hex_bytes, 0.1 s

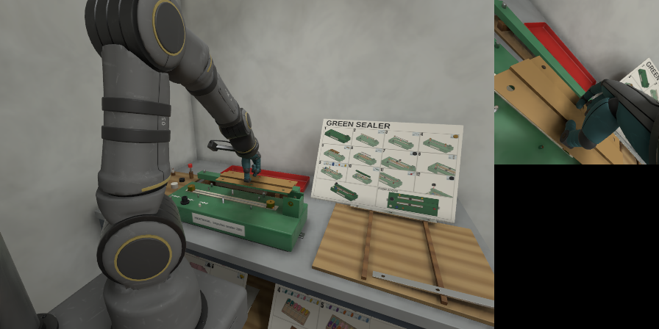R 7 298 681, 1 100 -1, 45 0 89, 14, tips 14 20 91, 15 57 92, 6 37 54. Base. Camera 437, -1 34 94, 100 3 0

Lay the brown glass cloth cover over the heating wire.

9067EB83D800800800FFF800800800800800800800800800800800800
